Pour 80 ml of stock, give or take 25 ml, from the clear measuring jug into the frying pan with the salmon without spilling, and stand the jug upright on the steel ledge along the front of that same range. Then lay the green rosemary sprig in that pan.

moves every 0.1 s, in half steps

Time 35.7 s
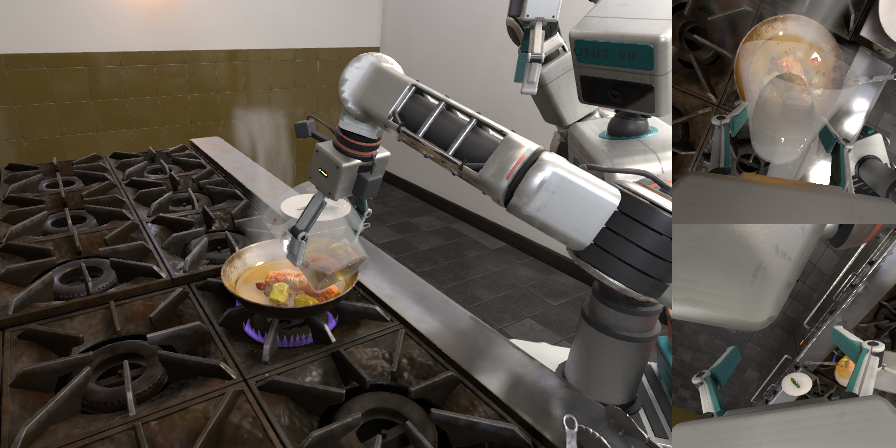C525 R590535489500600500476500403144e615509560 L497589422479596521572501570108e574551357

L497498505492500494500
L495498504492500494500
L497498505492498494500
L495496504493498495500
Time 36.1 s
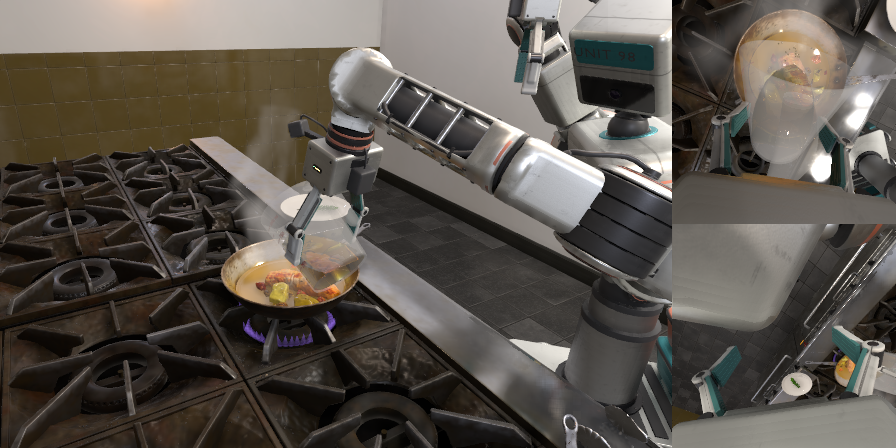C525 R590535489500600500476500403144e615509560 L496589423482597516571501570108e571549361

L497498505495500494500
L498498503495500494500
L498498503
L498498503495500497500
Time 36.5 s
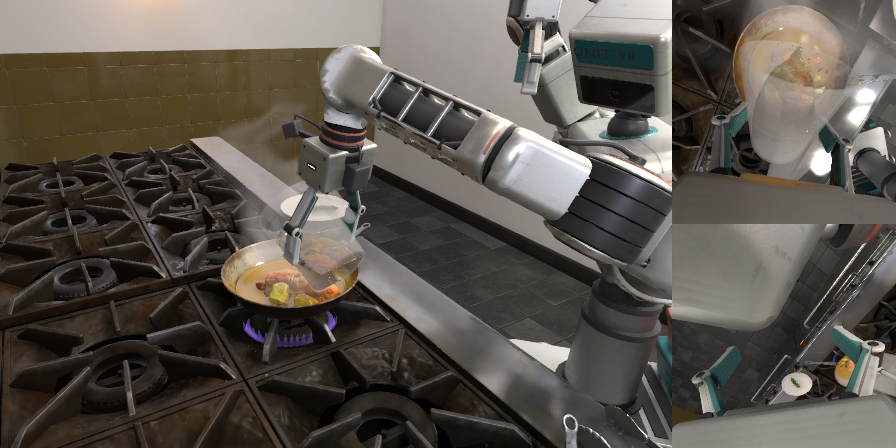C525 R590535489500600500476500403144e615509560 L496589423486598513571501570108e570546364

L498498503495500497500
L498498503495500497500
L498498503495500497500
L498498503495500497500
